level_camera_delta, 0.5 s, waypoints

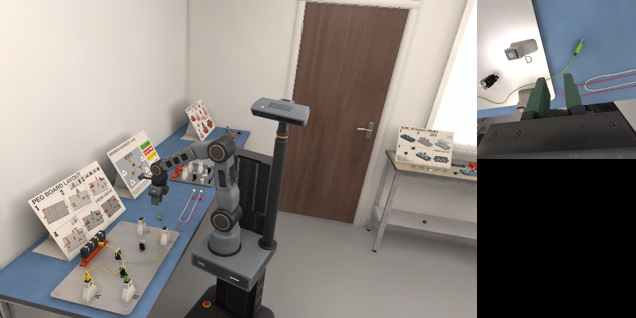R -338 838 1318, -14 99 4, 21 -1 98, 24. Base. Camera 987, 3 41 91, 100 -7 0

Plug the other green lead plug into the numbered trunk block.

R504573548492568489500 B501500500
